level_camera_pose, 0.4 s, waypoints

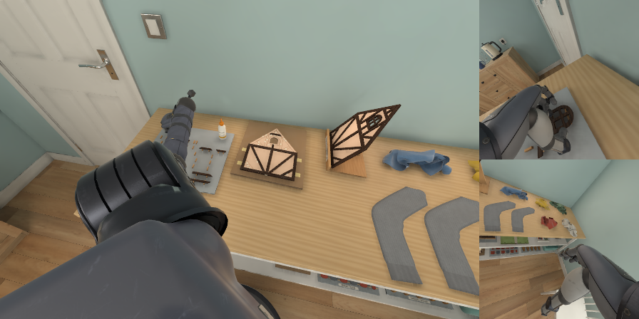R 505 244 -317, 0 100 0, 82 0 58, 96, tips 15 -12 123, 21 106 124, 4 106 125, -13 107 122, -28 104 102. L -309 632 719, -1 98 19, 98 5 -21, 33, tips 16 -14 109, 15 -80 110, 7 -43 74, -10 -40 66, -21 -39 59. Base. Head 55 50. Camera 653, 0 77 64, 100 0 0
R626561171500600500582500558096t500500500i500500500m500500500r500500500l500500500 L423658430499598519598505479033t500500500i500500500m500500500r500500500l500500500 B500500500 E500500

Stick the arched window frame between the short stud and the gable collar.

L423660430500598520598505479032m500500499 E499500
